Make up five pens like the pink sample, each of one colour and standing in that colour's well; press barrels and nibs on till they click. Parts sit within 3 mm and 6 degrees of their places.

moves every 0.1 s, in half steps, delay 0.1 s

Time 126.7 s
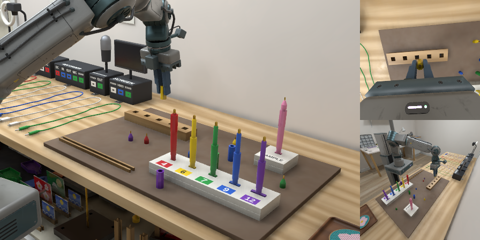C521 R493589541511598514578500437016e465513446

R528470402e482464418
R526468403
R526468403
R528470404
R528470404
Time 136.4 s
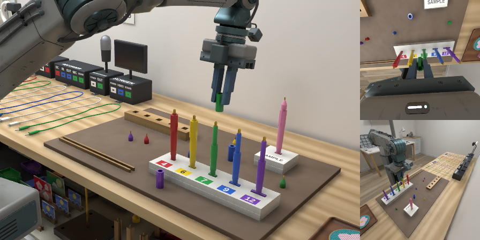C521 R525571467489599487577500437016e465513415

R498504476
R499502491
hold
hold
hold
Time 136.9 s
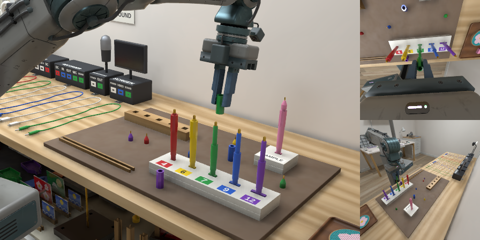C521 R525571462489598487577500437016e464512413

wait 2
R498502499
R495504496
R492504493
R492504493
R494506493
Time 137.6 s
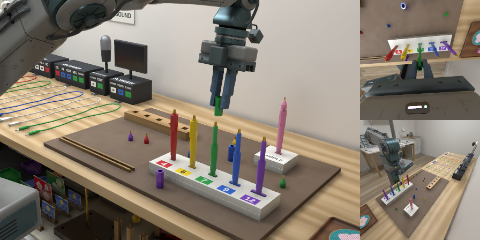C521 R523572461489598487577500437016e463511411

R496506494
R495506496
R496508499
R498508499
R501510498
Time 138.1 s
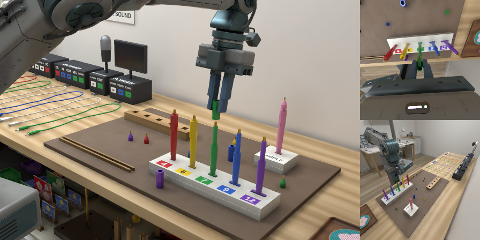C521 R522574460489598487577500437016e462511410

R500512500
R500512500
R500512500
R500512500
R500512500
